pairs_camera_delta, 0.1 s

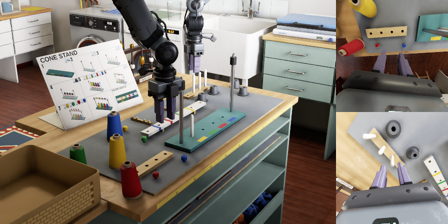R 118 -195 2106, 1 93 38, 41 34 -85, 32. L -8 15 1451, 1 93 38, 77 -25 59, 33. Base. Camera 742, -1 -93 -37

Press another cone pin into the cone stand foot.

R: position x=-1 y=+7 z=+3 | L: position x=+0 y=+0 z=+0 | base forward=+0 left=+0 turn_left=+0.0
